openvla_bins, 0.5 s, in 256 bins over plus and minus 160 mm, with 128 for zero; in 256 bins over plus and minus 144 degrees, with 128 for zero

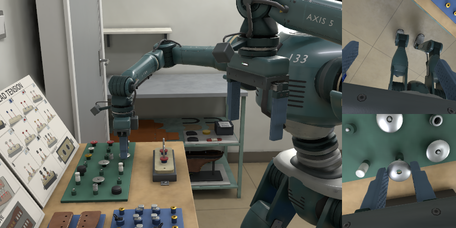R -144 118 1185, 1 96 29, -4 -29 96, 33. L 146 15 681, 1 95 30, -44 -26 86, 110. Base. Camera 518, -1 -96 -30

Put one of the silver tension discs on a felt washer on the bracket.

200 98 102 128 128 128 65 128 128 128 128 128 128 255 128 128 128
